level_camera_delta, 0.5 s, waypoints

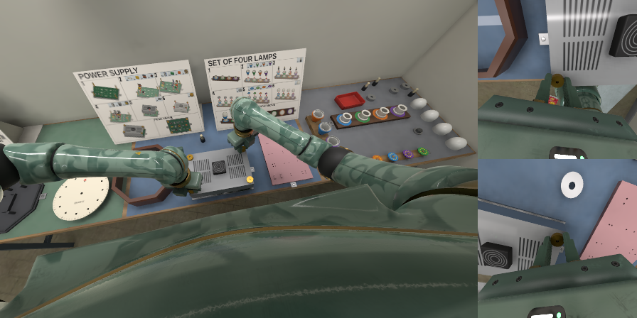R 16 560 335, -1 100 1, 78 0 63, 23. L -171 559 162, 0 100 0, 100 0 -8, 23. Base. Camera 629, 0 89 45, 100 0 0

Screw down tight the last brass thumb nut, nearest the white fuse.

R501500500500500500490 L500498500500550501490
